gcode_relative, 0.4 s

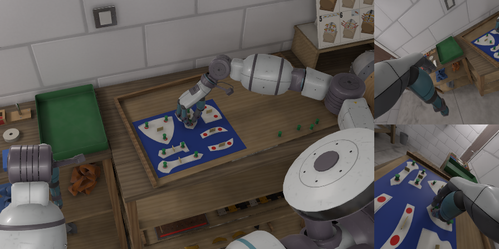R 838 -1 39, 1 3 -100, 14 99 3, 5, tips 21 44 153, 34 70 155, 9 69 154. L 561 563 310, 0 0 -100, -100 0 0, 119, tips 21 14 152, 30 -130 154, 6 -130 154. Base. Camera -179 544 1221, 61 -32 -72, -45 -89 1

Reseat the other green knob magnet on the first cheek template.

T1 G91 G1 X-1.5 Y-2.1 Z0.2 A0.0 B0.0 C0.0 S2.9
